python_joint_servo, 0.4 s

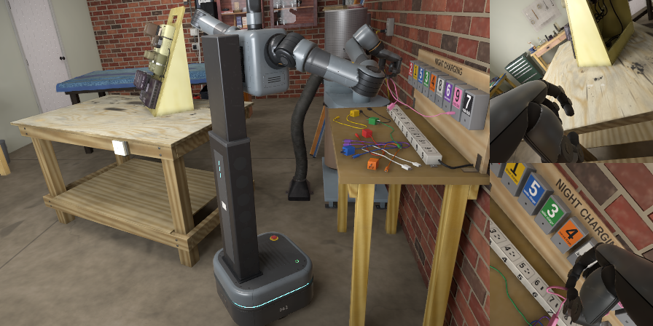R joints 38 58 -35 125 30 -103 73, 564 -240 1133, 3 -12 -99, 92 -39 8, 0, tips 17 37 108, 24 49 109, 6 45 64, -14 43 56. L joints 68 135 -98 130 -107 98 -23, 182 523 1061, -5 17 -98, 81 -56 -14, 14, tips 17 -25 108, 26 -67 109, 6 -44 75, -13 -40 66. Torso joints 755. Base. Camera -643 -1356 1438, 37 84 -39, 90 -43 -8
right.servo_j([0.655, 1.010, -0.615, 2.190, 0.525, -1.802, 1.267])
right.gripper.move(0.000)
right.move_thumb(0.017, 0.037, 0.108)
right.move_index(0.024, 0.049, 0.109)
right.move_middle(0.006, 0.045, 0.064)
right.move_ring(-0.014, 0.043, 0.056)
left.servo_j([1.188, 2.355, -1.707, 2.268, -1.864, 1.712, -0.403])
left.gripper.move(0.014)
left.move_thumb(0.017, -0.025, 0.108)
left.move_index(0.026, -0.067, 0.109)
left.move_middle(0.006, -0.044, 0.075)
left.move_ring(-0.013, -0.040, 0.066)
torso.move(0.755)
base.move(0.000, 0.000, 0.000)

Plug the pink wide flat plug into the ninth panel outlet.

right.servo_j([0.749, 0.880, -0.714, 2.059, 0.451, -1.957, 1.433])
right.move_thumb(0.018, 0.046, 0.103)
right.move_index(0.023, 0.040, 0.103)
right.move_ring(-0.013, 0.043, 0.056)
left.servo_j([1.188, 2.354, -1.708, 2.267, -1.864, 1.712, -0.403])
left.gripper.move(0.013)
left.move_thumb(0.017, -0.026, 0.108)
left.move_ring(-0.013, -0.040, 0.067)
